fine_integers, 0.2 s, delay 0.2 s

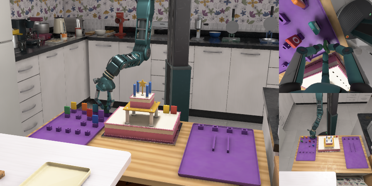R 318 266 65, 0 0 -100, -99 -12 0, 19, tips 0 -18 153, 15 9 153, -16 9 153. Base. Camera 347 1959 653, -11 -95 -29, -99 12 1
31789,26626,6541,23467,-20840,-7,1938,0,-1787,15278,1502,867,15300,-1624,938,15279,0,0,0

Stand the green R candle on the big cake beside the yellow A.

31825,26676,6278,23482,-20849,4,0,0,60,14391,-869,-452,13817,621,-332,13937,-1,0,1
